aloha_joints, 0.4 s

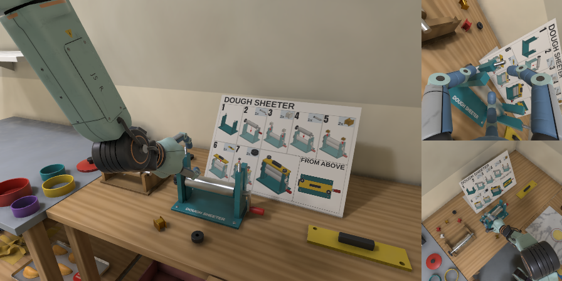R joints 28 24 130 -29 -46 76, 514 -206 143, 86 -11 -49, 12 -90 41, 63, tips 0 -40 146, 34 20 146, -34 20 147. Torso joints 243. Base. Camera -35 -432 448, 89 25 -39, 26 -96 -2
[0.497, 0.417, 2.266, -0.501, -0.803, 1.329, 0.44, 0.000, -0.040, 0.146, 0.034, 0.020, 0.146, -0.034, 0.020, 0.147, 0.243, 0.000, 0.000, 0.000]

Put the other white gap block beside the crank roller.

[0.521, 0.240, 2.316, -0.843, -0.751, 1.508, 0.38, 0.000, -0.034, 0.146, 0.028, 0.017, 0.145, -0.028, 0.016, 0.146, 0.243, 0.000, 0.000, 0.000]
